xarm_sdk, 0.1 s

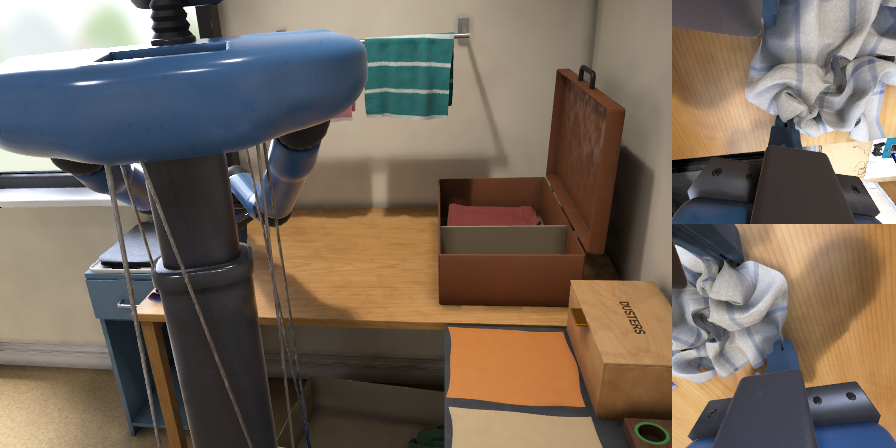R 629 -37 776, 2 7 -100, 85 -53 -2, 2. L 668 86 775, -5 -5 -100, -81 59 1, 2. Base. Camera -1080 -116 1516, 92 -12 -38, -16 -98 -8
right.set_servo_cartesian([629.3, -36.5, 775.8, -178.9, -3.9, 57.7])
right.set_gripper_position(17)
left.set_servo_cartesian([668.2, 85.5, 775.1, 179.2, -4.1, -126.2])
left.set_gripper_position(16)
base.move(0.0, 0.0, 0.0)

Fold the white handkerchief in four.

right.set_servo_cartesian([629.5, -36.5, 793.4, -179.1, -4.0, 57.6])
right.set_gripper_position(0)
left.set_servo_cartesian([668.5, 85.6, 793.6, 179.3, -4.2, -126.3])
left.set_gripper_position(0)
base.move(0.0, 0.1, 0.0)
